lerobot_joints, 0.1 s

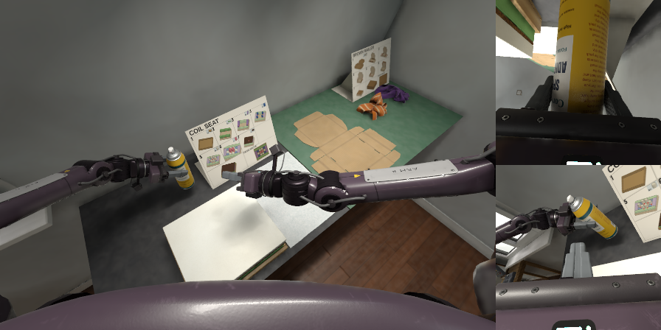R joints 84 45 -124 121 16 -13 -64, 441 62 340, 41 85 -34, 53 -52 -67, 0. L joints 52 64 -85 79 -14 34 51, 569 258 211, 43 -75 -50, 86 50 0, 65. Torso joints 935. Base. Head 0 54. Camera 130 2 817, 59 0 -81, 0 -100 0
{"right_j1.pos": 83.9, "right_j2.pos": 45.4, "right_j3.pos": -123.8, "right_j4.pos": 120.8, "right_j5.pos": 15.5, "right_j6.pos": -12.7, "right_j7.pos": -64.4, "right_grip.pos": 0, "left_j1.pos": 51.9, "left_j2.pos": 63.8, "left_j3.pos": -84.8, "left_j4.pos": 78.6, "left_j5.pos": -14.4, "left_j6.pos": 33.6, "left_j7.pos": 51.5, "left_grip.pos": 59, "t1.pos": 935.3, "forward.pos": 0.0, "left.pos": 0.0, "turn_left.pos": 0.0, "pan.pos": -0.1, "tilt.pos": 53.6}

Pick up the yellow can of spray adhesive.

{"right_j1.pos": 83.9, "right_j2.pos": 45.4, "right_j3.pos": -123.8, "right_j4.pos": 120.8, "right_j5.pos": 15.5, "right_j6.pos": -12.6, "right_j7.pos": -64.4, "right_grip.pos": 0, "left_j1.pos": 53.9, "left_j2.pos": 66.7, "left_j3.pos": -83.5, "left_j4.pos": 82.6, "left_j5.pos": -16.9, "left_j6.pos": 32.9, "left_j7.pos": 52.6, "left_grip.pos": 50, "t1.pos": 935.3, "forward.pos": 0.0, "left.pos": -0.1, "turn_left.pos": 0.0, "pan.pos": -0.1, "tilt.pos": 53.6}
